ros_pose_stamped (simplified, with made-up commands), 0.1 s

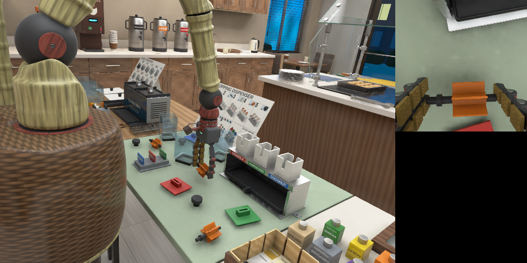R 527 -75 813, 1 0 -100, -30 -95 0, 90. Base. Camera -195 -728 1337, 67 65 -36, 72 -69 8
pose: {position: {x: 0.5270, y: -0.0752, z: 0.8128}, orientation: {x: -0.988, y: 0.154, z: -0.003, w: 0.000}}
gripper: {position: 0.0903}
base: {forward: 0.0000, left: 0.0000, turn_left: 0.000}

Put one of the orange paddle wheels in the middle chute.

pose: {position: {x: 0.5345, y: -0.0987, z: 0.8676}, orientation: {x: -0.999, y: 0.033, z: 0.001, w: -0.001}}
gripper: {position: 0.0821}
base: {forward: -0.0001, left: 0.0000, turn_left: 0.000}
